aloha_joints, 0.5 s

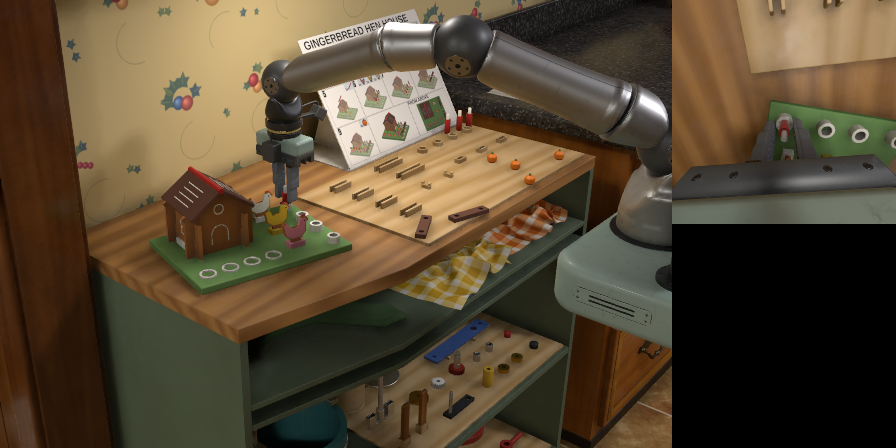R joints -38 62 -31 57 29 68 101, 666 278 48, 0 0 -100, -100 2 0, 23. Torso joints 533. Base. Camera -483 1436 748, 60 -68 -43, -75 -66 -1
[-0.663, 1.077, -0.547, 0.995, 0.514, 1.191, 1.763, 0.21, 0.533, 0.000, 0.000, 0.000]

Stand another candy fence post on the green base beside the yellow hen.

[-0.603, 0.944, -0.569, 1.105, 0.460, 1.213, 1.636, 0.27, 0.533, 0.000, 0.000, 0.000]
